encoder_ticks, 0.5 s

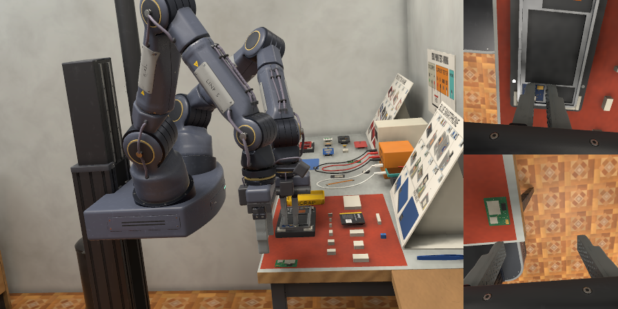R joints 9 21 -27 116 -13 35 -23, 348 -399 870, 1 0 -100, 0 -100 0, 87. L joints -32 67 19 88 -44 50 -13, 380 -143 815, 0 1 -100, 100 -1 0, 13. Torso joints 506. Base. Camera 486 -1441 1286, -18 96 -22, 98 16 -10
2145,2281,1743,3365,1899,2444,1788,87,1683,2810,2260,3048,1549,2622,1900,13,506,0,0,2048

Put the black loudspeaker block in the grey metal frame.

2145,2281,1743,3365,1899,2444,1788,87,1685,2794,2268,3053,1555,2630,1896,29,507,0,0,2048
